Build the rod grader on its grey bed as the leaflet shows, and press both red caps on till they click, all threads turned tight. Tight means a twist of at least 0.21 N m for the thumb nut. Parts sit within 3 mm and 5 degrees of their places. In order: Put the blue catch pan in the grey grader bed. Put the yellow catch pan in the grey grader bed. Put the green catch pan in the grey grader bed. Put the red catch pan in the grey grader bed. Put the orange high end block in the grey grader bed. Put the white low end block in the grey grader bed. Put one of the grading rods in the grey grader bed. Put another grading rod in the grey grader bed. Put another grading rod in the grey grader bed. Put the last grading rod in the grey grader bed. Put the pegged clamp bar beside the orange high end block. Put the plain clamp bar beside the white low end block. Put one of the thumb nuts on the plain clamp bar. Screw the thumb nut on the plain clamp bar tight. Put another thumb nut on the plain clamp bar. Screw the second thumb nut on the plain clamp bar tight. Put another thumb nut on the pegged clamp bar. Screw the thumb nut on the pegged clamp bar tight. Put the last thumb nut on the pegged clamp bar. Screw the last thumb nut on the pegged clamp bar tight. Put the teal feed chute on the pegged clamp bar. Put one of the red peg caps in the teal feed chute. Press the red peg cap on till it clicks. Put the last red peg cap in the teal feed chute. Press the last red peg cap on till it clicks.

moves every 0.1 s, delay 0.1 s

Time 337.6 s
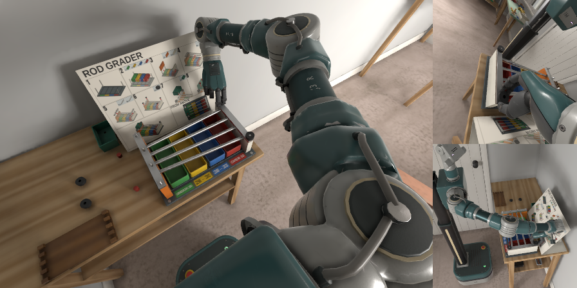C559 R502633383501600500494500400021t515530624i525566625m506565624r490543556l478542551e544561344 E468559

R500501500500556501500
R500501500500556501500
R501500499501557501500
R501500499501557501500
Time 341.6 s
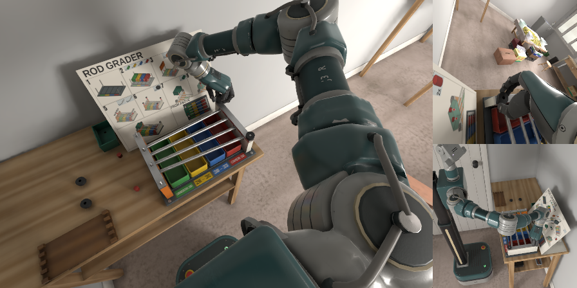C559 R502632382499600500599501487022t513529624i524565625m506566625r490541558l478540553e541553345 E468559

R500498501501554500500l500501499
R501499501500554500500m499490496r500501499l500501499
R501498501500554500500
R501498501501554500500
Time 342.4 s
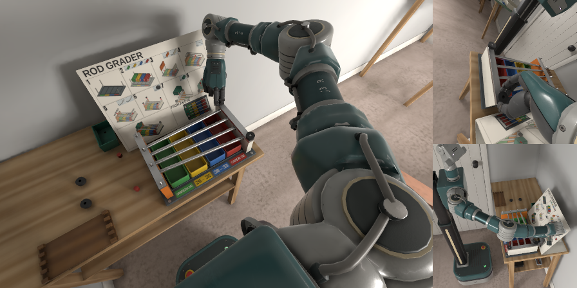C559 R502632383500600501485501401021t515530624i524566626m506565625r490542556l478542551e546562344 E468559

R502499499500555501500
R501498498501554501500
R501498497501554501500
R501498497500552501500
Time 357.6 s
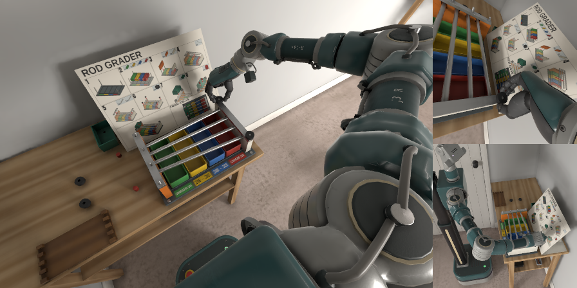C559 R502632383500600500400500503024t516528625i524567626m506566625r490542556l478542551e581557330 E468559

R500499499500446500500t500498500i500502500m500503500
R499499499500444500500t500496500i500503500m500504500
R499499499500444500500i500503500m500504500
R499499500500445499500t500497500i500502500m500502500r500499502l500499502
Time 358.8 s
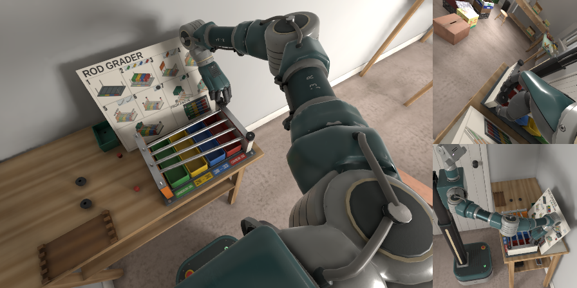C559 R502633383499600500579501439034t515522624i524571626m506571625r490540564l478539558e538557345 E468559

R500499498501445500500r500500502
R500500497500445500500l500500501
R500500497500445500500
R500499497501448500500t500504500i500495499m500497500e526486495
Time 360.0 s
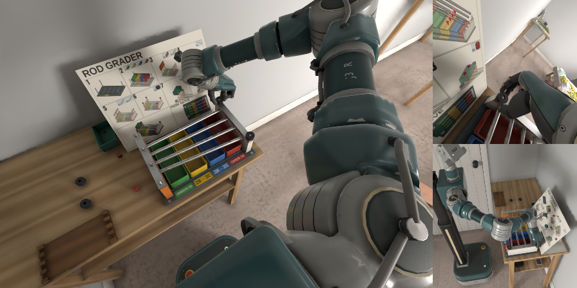C559 R502633382499600500575500566022t516529624i524566625m506566625r490540564l479539558e554548342 E468559

R500499500500544500500t502524491i498488496m499488495r500500497
R499499501500552500500t502526491i498488496m499487495l500500498
R500499500500553500500t504529489i498486495m500486494r500500497l500500498
R500499500500553500500t505531487i498486495m500484493l500500498
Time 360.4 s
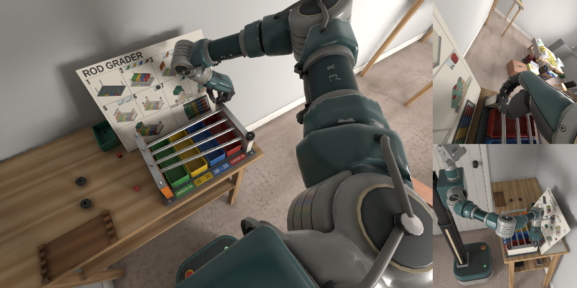C559 R502633382499600501600501508021t514530624i524564625m506566625r490540561l479539555e543553344 E468559

R500499500500554500500r500501497l500501498
R500499500500553500500l500501498
R500498500500553500500r500501498
R500498500500553500500e495511500
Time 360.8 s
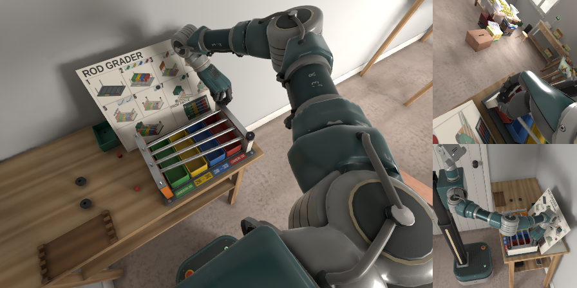C559 R502633382500600500575500434020t514530624i524564625m507566625r490541558l479540552e537560345 E468559

R500498500501553500500t506530488r500501499l500501499
R501498500501553500500
R501498500501553501500
R501499500501553501500i497485495r499501499l500501499
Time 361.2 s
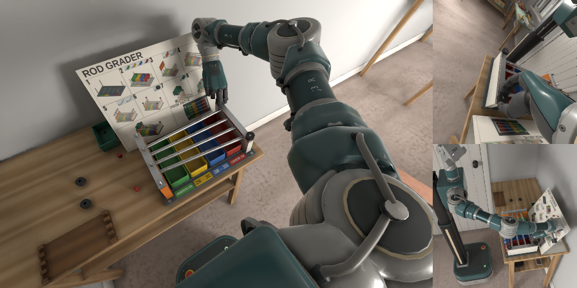C559 R502633383501600500506500400020t515531624i525565625m507566625r490541557l478541551e543563344 E468559

R501498499501554501500
R501498499501554501500
R500498499501553501500e551495484
R500498498501553500500
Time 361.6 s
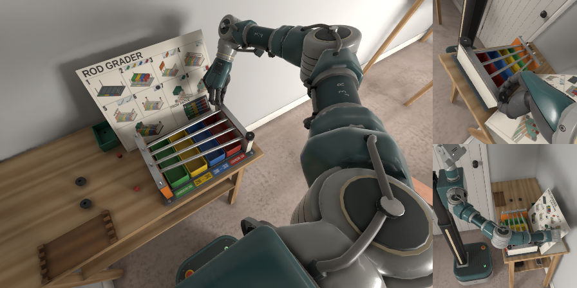C559 R502633383501600500440500420020t516531624i524565625m507566625r490542556l478542551e558563341 E468559

R500498498501553500500
R500499498501551501500
R499498498502547501500t503526491i497486496m499486495r500501500
R499498498502527501500t501511497i499494499m499494498
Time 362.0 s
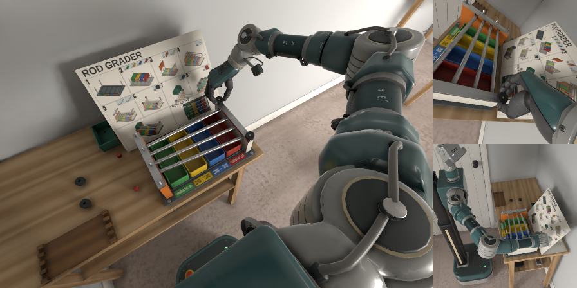C559 R502633383501600499401501485020t516530624i524565625m507566625r490542556l478542551e577560332 E468559

R499498499501503501500t500500499i500501500m500501500r500499500
R499499500500478500500t500499500r500499500
R500499500500458500500t500499500i500502500m501502500e471506518
R500499500500448500500t499499500i500502500m500502500
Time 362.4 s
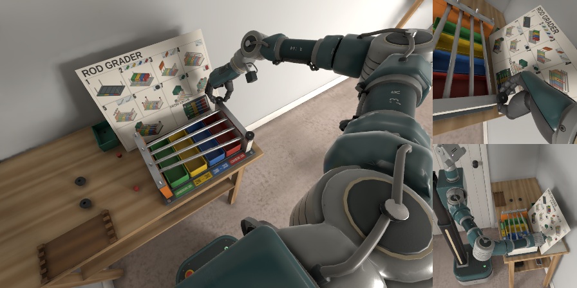C559 R502633383501600500401501487025t517527624i524567625m507567625r490542556l478542551e576560333 E468559

R499499499500445500500t500496500i500504500m500505500l500500501
R500499498500444500500t499495500i500504500m500505500r500499504l500499501
R500499499500444500500i499503500m500503500l501498505
R499499499500444499500i499500500m499500500r500499507l501498506
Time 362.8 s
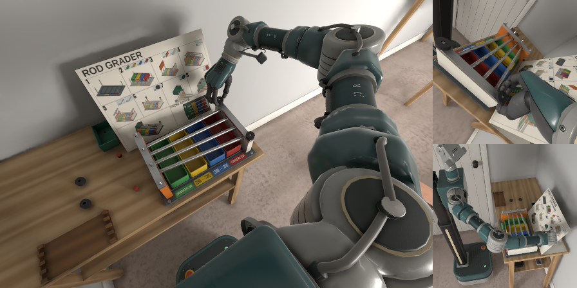C559 R502633383500600501434500425032t516525624i525571625m507572625r490541557l478542551e561562340 E468559

R498500498500444498500
R498499498501445499500r500500504l500500503e456494507
R499499498501445499500r500500502l500500502
R500499498501444499500r500500502
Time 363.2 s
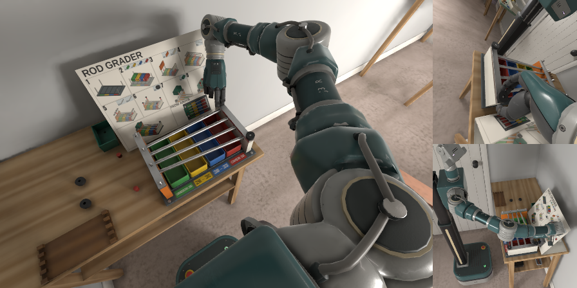C559 R502633383499600501520501402034t515523624i524572625m506572625r490540564l478540557e539561344 E468559

R500500498501444499500r500500502
R500499498501444499500l501500501
R500500497500445499500
R500500497500445499500
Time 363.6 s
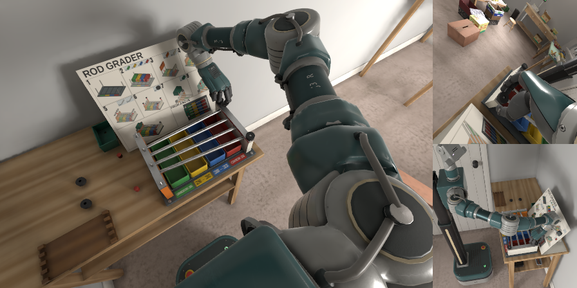C559 R502633383499600501581501441034t515523624i524572625m506572625r490540566l478540559e537558345 E468559

R500499497501445500500l500499501
R499499497501445500500
R500500497500446500500t500501500i500499500e527485495
R500499497500455500500t500506500i500493500m500494500
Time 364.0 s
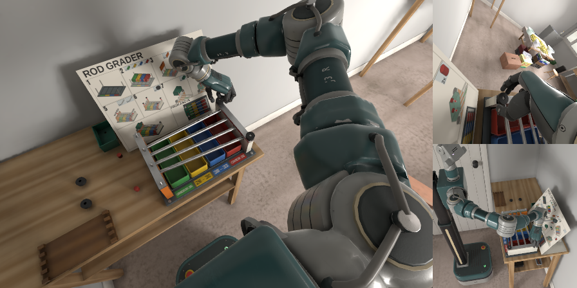C559 R502633382499600501598501520034t515523624i524572625m506572625r490540566l479539560e546552344 E468559

R500499497500468500500t500511500i500489500m500489500
R499499497500482500500t500506499i500497499m500497499r500500499l500500499
R499500498501493500500t501514496i499494498m500495498r500500497l501501498
R499500498t502526490i498488495m500490495l501500497
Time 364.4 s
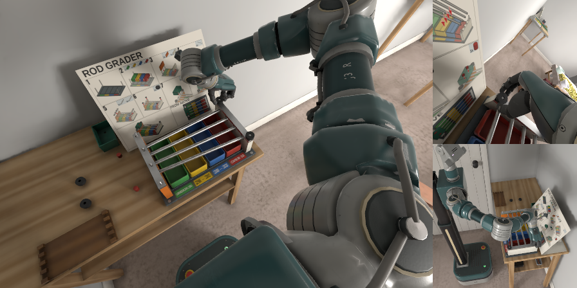C559 R501633382499600500575500566024t516528624i524567626m506567625r490540566l479539559e554548342 E468559

Rt502528488i498485495m500487494r500500497l501501497
R500499499500501500500t502528489i498483495m500485494r500500497
R500499500500516500500m499485494r500500497l501500498
R500499500500536500500r500500497l500500498
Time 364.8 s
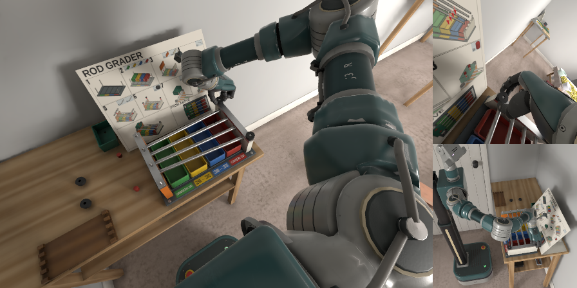C559 R501633382499600501575500566020t516531623i524566625m506566624r490540562l479540556e554548342 E468559

R499499500499548500500t502529488r500500497l500500498
R499499500499551500500
R500499500500551500500r500501497l500501498
R500499500500551500500
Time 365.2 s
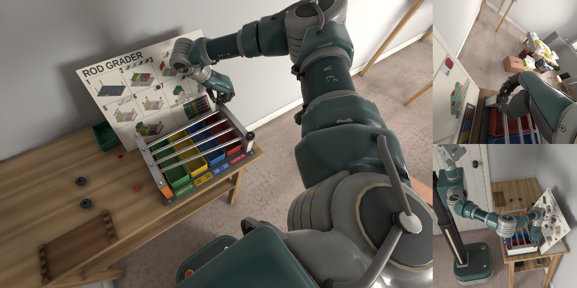C559 R502633382499600500600501509020t514530624i524565625m505566625r490540559l479540554e544553344 E468559

R500499500500551500500e482511501
R500499500500551500500t506529488i497486495r500501499l500501498
R500498500500551500500
R500498500500551500500
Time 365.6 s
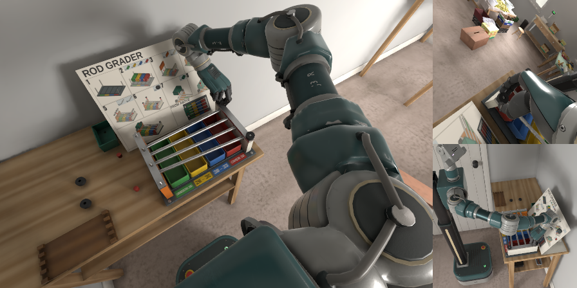C559 R502633383500600500577501437020t513531624i524564625m505567625r490541557l478541552e537558345 E468559

R500499500501551500500i498485495r499501499
R500499500501551500500
R500498499501551500500
R500498499501551501500
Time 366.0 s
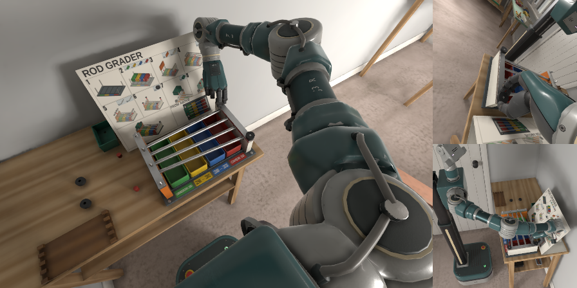C559 R502633383501600500512500401020t515531623i524566625m505567625r490542556l478541551e540562344 E468559

R500499499501551501500
R500499499501551501500
R500498498501551501500
R500498498501551501500t502525490i497485495m500486494r500501500e548492482
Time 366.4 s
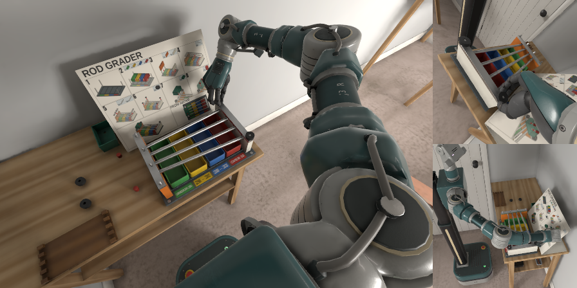C559 R502633383501600500440500420020t516531624i524566625m505566625r490542556l478541551e558563341 E468559

R499498498501533501500t501512497i499493498m500494498
R499498499501507501500t500499500i500501500m500501500r500499500
R499499500501480500500r500499500
R499499500500459500500t500499500i500502500m500502500
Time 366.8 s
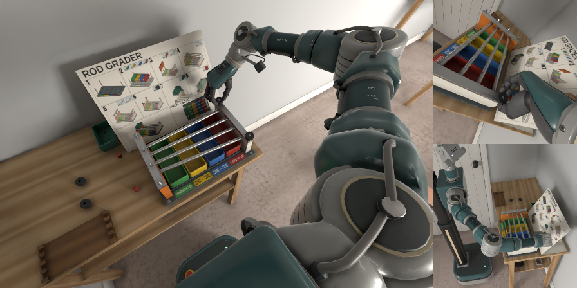C559 R502633383500600500410500456022t516529624i524566625m505567625r490543556l478541551e570561336 E468559

R499499499500448500500t499499500i500502500m500502500
R499499498500444499500t499497500i500503500m500504500
R500499498500444499500t499495500i500503500r500500503l500499503
R500499498500444499500t499495500i499502499m501501500r500499504
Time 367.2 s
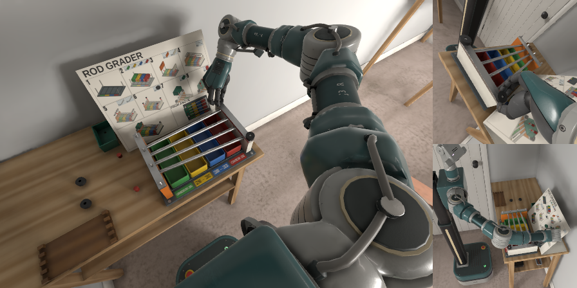C559 R502633383500600501459501409028t516528624i525571626m505570625r490542556l478541551e553563342 E468559

R500499497500445499500m501500500r500499507l501498506
R500499497500445499500i499500500l501499503e473493503
R500499497500444499500r500499505
R499499497500444499500r500500502l500500502
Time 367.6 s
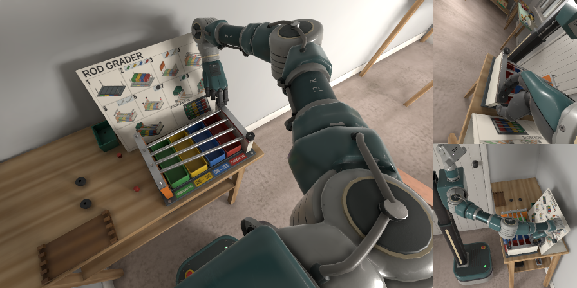C559 R502633383499600501547502412034t515523624i523572625m506571625r490541563l479539556e537560345 E468559

R500499497500445499500i500499500r500500502l500500503
R500499497500446499500
R500499497500455499500t500506500i500494500m500494500
R500499497500468499500t500511500i500489500m500489500
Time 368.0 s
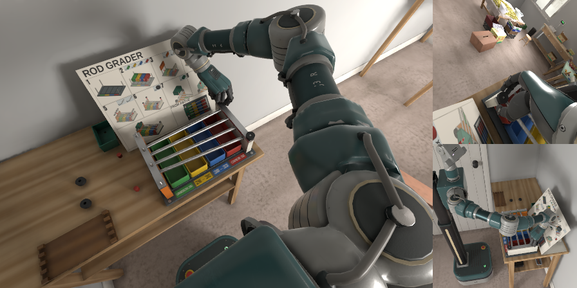C559 R502633382499600500596501473033t515523624i523571625m506571625r490541566l478539559e541555345 E468559

R500499498500482500500t500505499i500497499m500498499
Rt501514496i499494498m500495497r500500498l501500498e499496500
R499500499t502526490i498489496m499491495r500500497
Rt503529489i498486496m499487495l501500497
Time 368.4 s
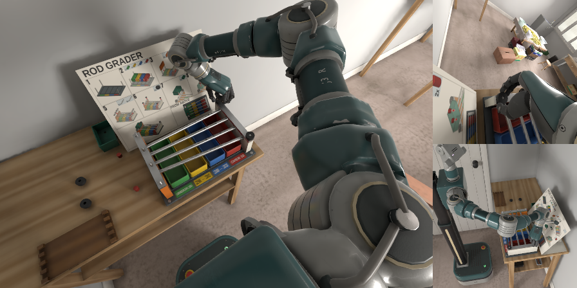C559 R501633382499600500600501496023t515529624i523567625m506566624r490541565l479539558e542554345 E468559

Rt503528489i498485495m499486495r500500497
R500499499501516500500i498484495r500500497l501500498
R500499500501539500500t503525491i499486496m500488496l500500498
R500499500500551500500t503521493i499489497m500491497r500500497l500500498
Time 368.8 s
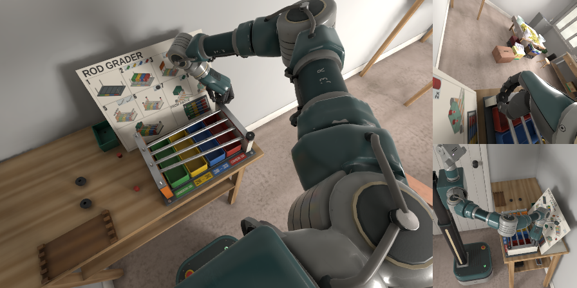C559 R501633382499600501599501487021t514530623i523566625m505565624r490540562l479539556e541554345 E468559

R500499500500554500500t504522493i499488497m500490497l500500498
R500499499500555500500t506524491i498488496m500488495r500501497l500501498
R499499498500554500500t507526491i498487496m500486494l500501498
R498499498500538500500t509529488i498487495m499484493r500501498e502505499
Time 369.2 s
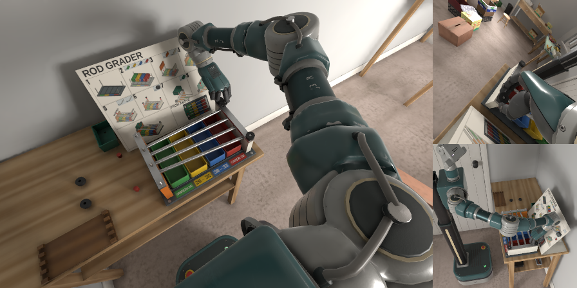C559 R502633382500600501552500414021t511530623i524564625m506567625r490541558l479540553e537562344 E468559

R498498498500516501500m499483493r500501498l500501499
Rt511528489i497488496
Rt512528489r500501499l500501499
hold
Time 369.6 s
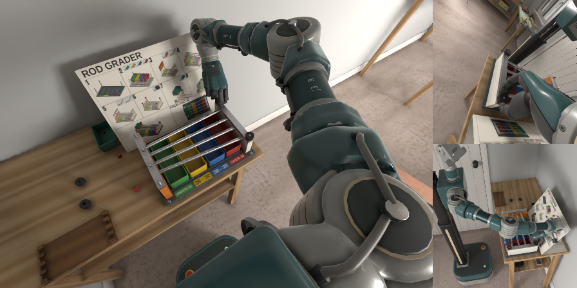C559 R502633382500600500530500405020t510530623i524564624m507567625r490542556l478541551e538562344 E468559

R498499498501507500500t513529488r499501499
R498499499501516500500
R498498499500515500500
R497498498500507501500
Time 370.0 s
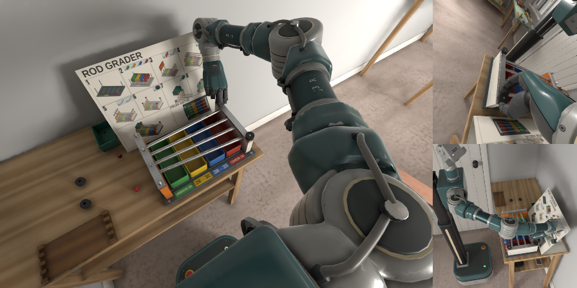C559 R502633382501600500519500402020t511531623i524564625m507567625r490543556l478542551e539562344 E468559

Rt513528488m498482492
hold
R497498498501501500500
R497499498501507500500
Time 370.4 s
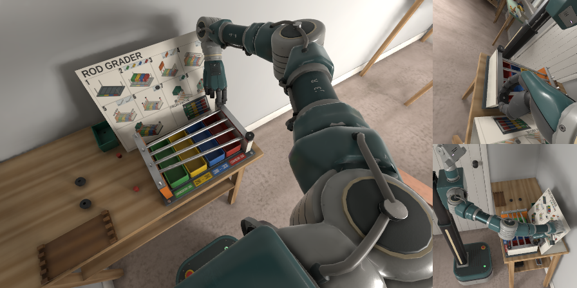C559 R502633382500600500513500401020t513531623i524564625m507567625r489543556l478542551e540562344 E468559

R497499499501516500500
R497498499500515501500
hold
R496498499501502501500
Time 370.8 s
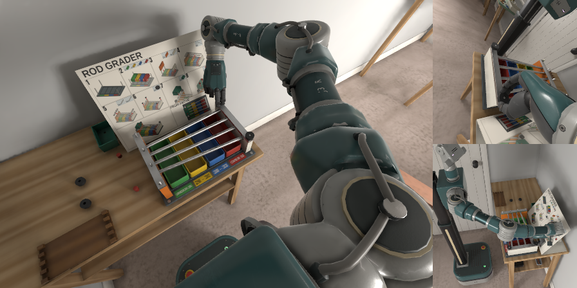C559 R502633383501600500497500400020t514531623i524564625m507568625r489543556l478542551e542563344 E468559

hold
Rt512528488i497487495m498481492
R496498499501508500500
R497498499501517500500
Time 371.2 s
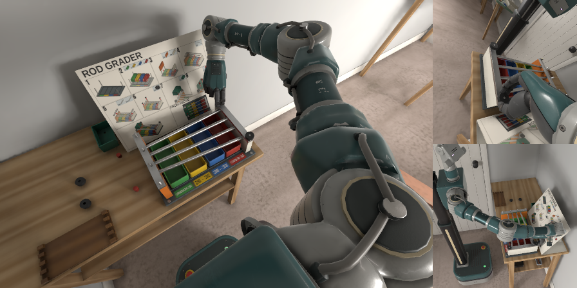C559 R502633383500600500496500400020t514531623i524564625m507568625r489543556l478542551e543563344 E468559

R497498499501515501500
R496498499501508501500
hold
Rt513528488i497488496
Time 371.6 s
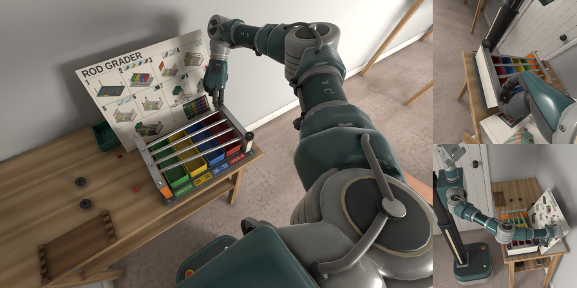C559 R502633382501600500478500402020t514531623i524563624m506568625r489543556l478542551e546563343 E468559

hold
R496498499501514501500
R497499499501532501500
R497498499500531501500
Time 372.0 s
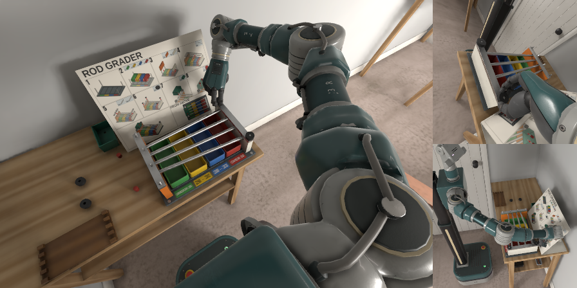C559 R502633382501600500465501406020t514531623i525564625m506567625r489543556l478542551e549563343 E468559

R496498499500516501500
Rt516529488
hold
hold
R496498500502508501500
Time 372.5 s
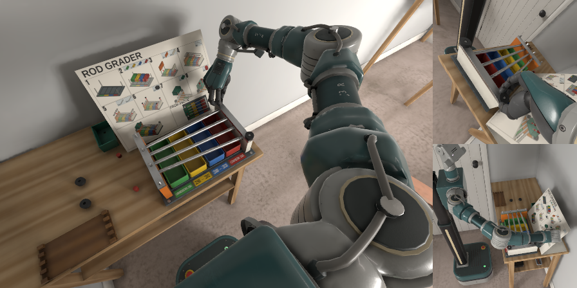C559 R502633382501600499447500415019t512531623i525563625m506567625r489543556l478542551e555563342 E468559

R496498500502517501500t517529487i496487495
R496498500501516501500
R496498500501509501500
Rt506525490i497487496m499478491
